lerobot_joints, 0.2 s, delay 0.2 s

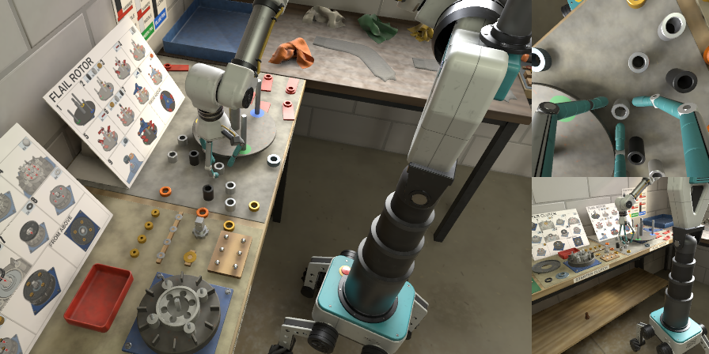R joints 106 -1 -129 99 101 -58 51, 508 64 828, 1 -14 -99, 77 64 -9, 44, tips 0 -28 200, 24 14 199, -24 14 199. Torso joints 374. Base. Camera 106 740 1624, 25 -64 -73, -91 -41 5
{"j1.pos": 106.0, "j2.pos": -0.6, "j3.pos": -128.7, "j4.pos": 98.9, "j5.pos": 100.9, "j6.pos": -58.5, "j7.pos": 50.5, "grip.pos": 25, "thumb_x.pos": 0.0, "thumb_y.pos": -28.4, "thumb_z.pos": 199.6, "index_x.pos": 24.5, "index_y.pos": 13.9, "index_z.pos": 199.3, "middle_x.pos": -24.4, "middle_y.pos": 13.9, "middle_z.pos": 199.3, "t1.pos": 373.6, "forward.pos": 0.0, "left.pos": 0.0, "turn_left.pos": 0.0}

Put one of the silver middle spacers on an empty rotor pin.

{"j1.pos": 104.7, "j2.pos": -0.1, "j3.pos": -128.3, "j4.pos": 98.7, "j5.pos": 99.3, "j6.pos": -58.9, "j7.pos": 51.0, "grip.pos": 25, "thumb_x.pos": 0.0, "thumb_y.pos": -28.8, "thumb_z.pos": 199.6, "index_x.pos": 24.8, "index_y.pos": 14.0, "index_z.pos": 199.4, "middle_x.pos": -24.8, "middle_y.pos": 14.0, "middle_z.pos": 199.4, "t1.pos": 374.6, "forward.pos": 0.0, "left.pos": 0.1, "turn_left.pos": 0.0}
